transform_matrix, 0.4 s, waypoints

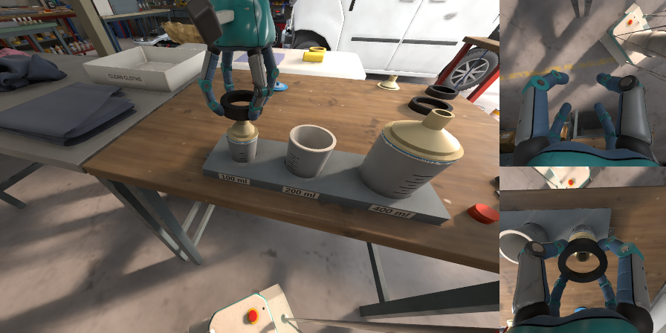R 397 -109 129, 0 1 -100, 99 13 1, 59, tips 0 -36 122, 36 0 123, 0 37 123, -37 0 123. L 350 381 217, 0 0 -100, 0 -100 0, 58, tips 0 35 123, 35 0 123, 0 -36 123, -36 0 123. Base. Head -21 46. Camera 151 -28 250, 65 -25 -72, -36 -93 0
right matrix: -0.135 0.991 0.004 0.397 0.991 0.135 0.007 -0.109 0.007 0.005 -1.000 0.129; gripper: 0.059; thumb: 0.000 -0.036 0.122; index: 0.036 0.000 0.123; middle: 0.000 0.037 0.123; ring: -0.037 0.000 0.123
left matrix: 1.000 -0.001 -0.002 0.350 -0.001 -1.000 -0.003 0.381 -0.002 0.003 -1.000 0.217; gripper: 0.058; thumb: 0.000 0.035 0.123; index: 0.035 0.000 0.123; middle: 0.000 -0.036 0.123; ring: -0.036 0.000 0.123
base: 0.000 0.000 0.000
head: -0.367 0.804

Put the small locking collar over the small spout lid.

right matrix: -0.349 0.937 0.001 0.396 0.937 0.349 0.011 -0.108 0.010 0.005 -1.000 0.103; gripper: 0.045; thumb: 0.000 -0.003 0.106; index: -0.012 0.003 0.093; middle: 0.000 -0.012 0.091; ring: 0.011 0.003 0.093
left matrix: 1.000 -0.001 -0.003 0.350 -0.001 -1.000 -0.003 0.381 -0.003 0.003 -1.000 0.217; thumb: 0.000 0.035 0.124; middle: 0.000 -0.035 0.123; ring: -0.036 0.000 0.124
